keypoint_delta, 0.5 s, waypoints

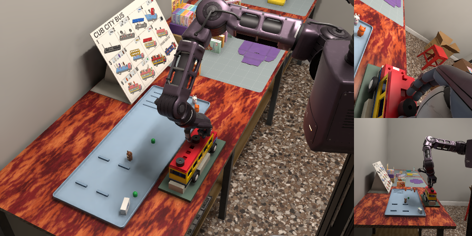R 63 864 900, 0 100 0, 83 0 56, 32, tips 13 17 104, 20 61 105, 5 62 105, -8 34 55, -18 33 49. Base. Camera 987, 0 66 75, 100 0 0

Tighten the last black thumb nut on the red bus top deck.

R500500499509499506492499494t499501500i500490500m500491500r500500500l501499501 B500500500
